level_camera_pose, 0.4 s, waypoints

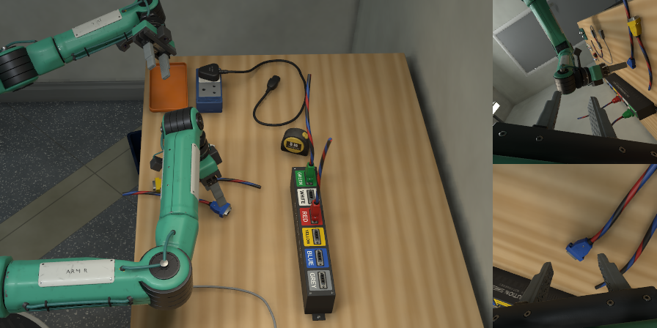R -42 1364 1112, 33 93 -15, -41 29 87, 66. L -184 1210 1370, 18 7 -98, 61 77 17, 40. Camera 1429, 2 75 66, 100 -2 0
R490841528533593485459529587066 L454802593518507402561577517040

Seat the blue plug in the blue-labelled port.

R489841528534593485534503594066 L454803593
